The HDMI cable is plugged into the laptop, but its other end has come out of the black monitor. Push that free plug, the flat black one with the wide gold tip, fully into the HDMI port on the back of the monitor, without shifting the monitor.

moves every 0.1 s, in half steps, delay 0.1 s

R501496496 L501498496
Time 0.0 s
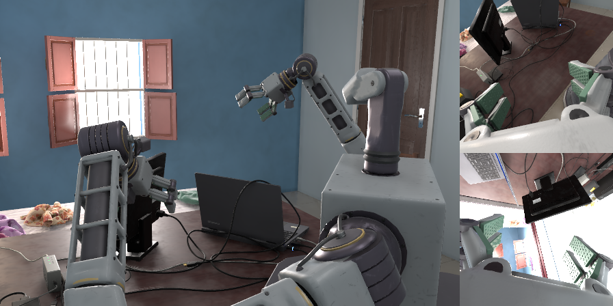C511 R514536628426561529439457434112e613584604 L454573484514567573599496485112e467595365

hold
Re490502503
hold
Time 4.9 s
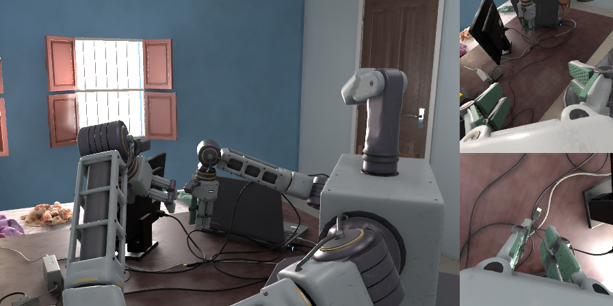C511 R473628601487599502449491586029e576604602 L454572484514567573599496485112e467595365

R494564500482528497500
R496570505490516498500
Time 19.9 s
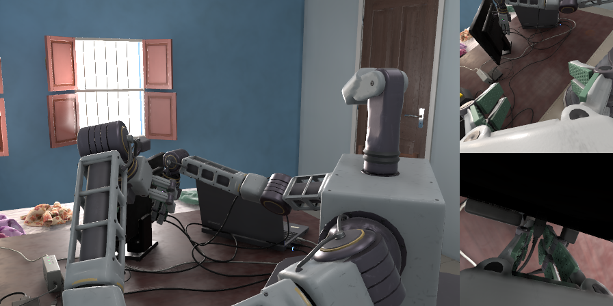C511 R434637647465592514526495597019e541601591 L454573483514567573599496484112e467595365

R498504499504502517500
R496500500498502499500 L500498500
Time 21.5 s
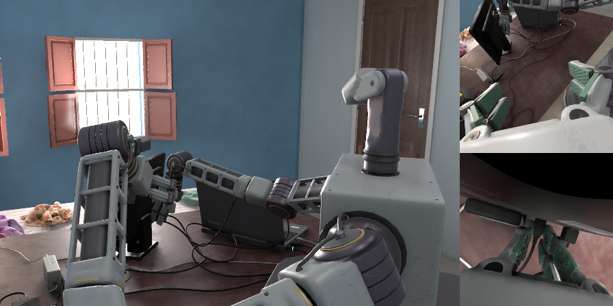C511 R434637647462591515526495596019e543602592 L454572484514567573599496485112e467595365

R506498496
hold
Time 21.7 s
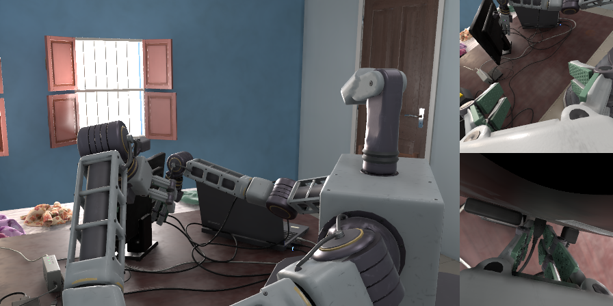C511 R434637647462591515527495596019e544603592 L454573484514567573599496485112e467595365

hold
R503498497
R501498496499498497513
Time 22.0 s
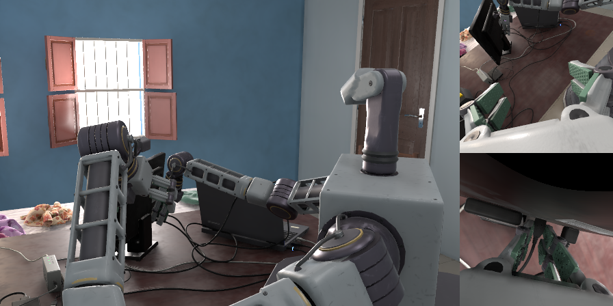C511 R434637647462591515527495596019e544603592 L454572484514567573599496485112e467595365

R501498498
hold
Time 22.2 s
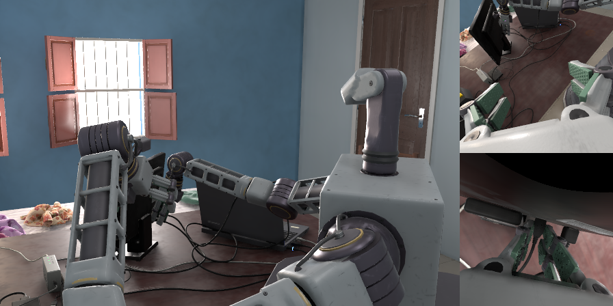C511 R434637647463592515526495596025e543602592 L454572484514567573599496484112e467595365

hold
R500494494
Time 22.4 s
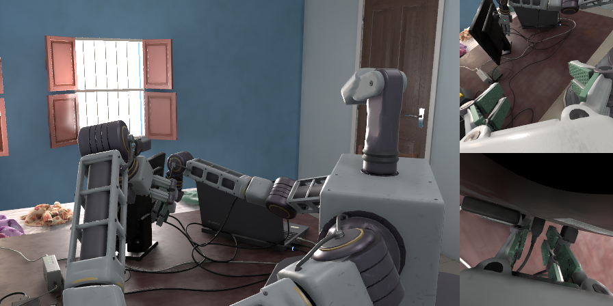C511 R434637648463592515526495596032e543602592 L454572484514567573599496484112e467595365

R506482490
R512468485
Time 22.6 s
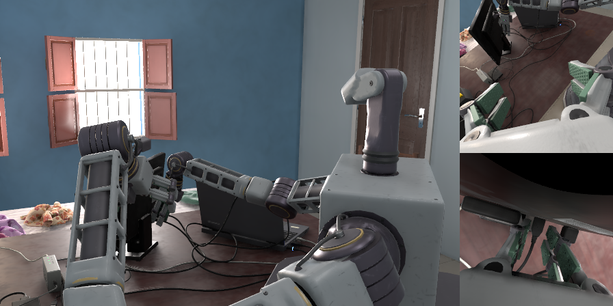C511 R434637648463592514526495596032e544602592 L454572484514567573599496485112e467595365

R521448474502500501500e516510504
R528436462502500501518e512524496
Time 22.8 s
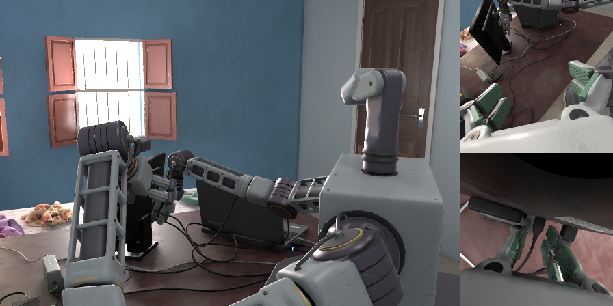C511 R435634646463592515526495596032e546603593 L454573484514567573599496485112e467595365

R530432447502500501500e499542480
R531438443e486552464
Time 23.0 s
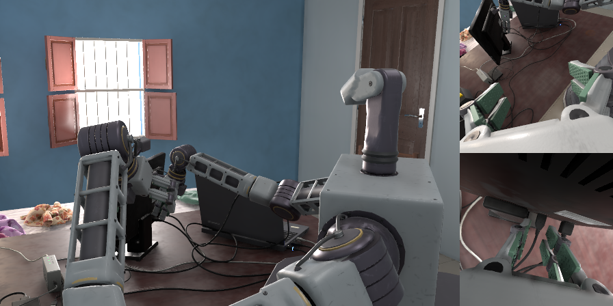C511 R438627642463591516526494596043e547607591 L454572484514567573599496485112e467595365

R533448444504502500500e480554458
R533450440505502498500e477548456
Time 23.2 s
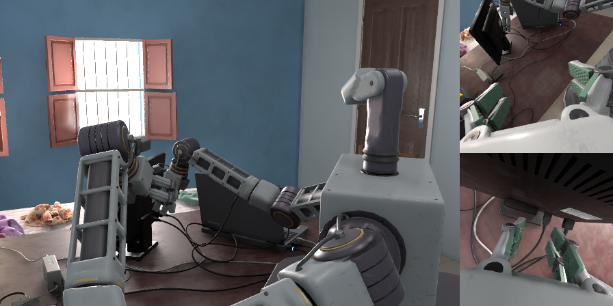C511 R442621636462591517526493596050e546614587 L454572483514567573599496485112e467595365

R529456438505502498500e476540458
R524464445e478530463
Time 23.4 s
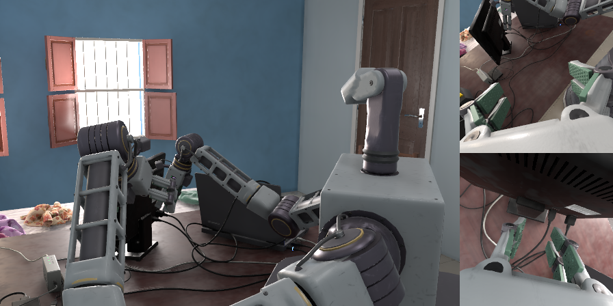C511 R445616629463591519527491596050e544619583 L454573484514567573599496484112e467595365

R520474461503502499500e483520472
R511486478
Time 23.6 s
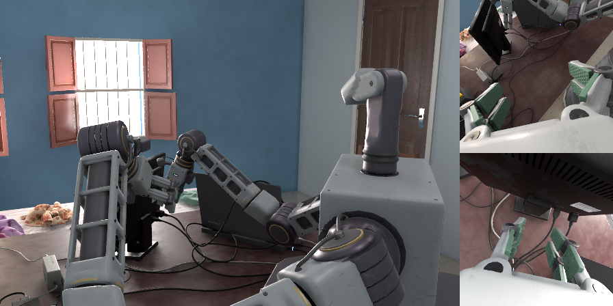C511 R447613624463590520528490596050e543621580 L454572484514567573599496484112e467595365

hold
hold
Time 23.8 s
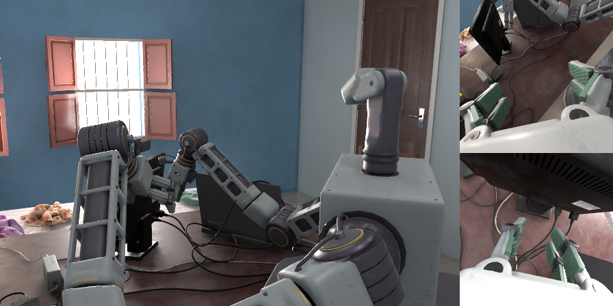C511 R448612623463590521528489595050e543622579 L454572484514567573599496485112e467595365

R503496499
hold
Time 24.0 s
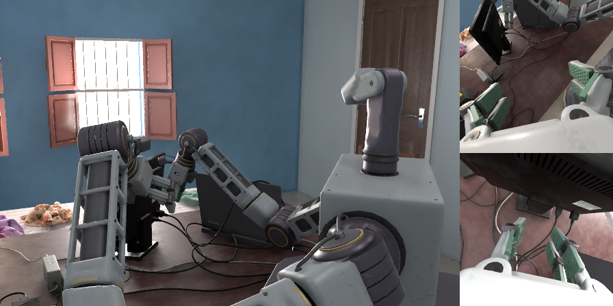C511 R448612623463591521528490595050e543622579 L454573484514567573599496485112e467595365

hold
hold
hold
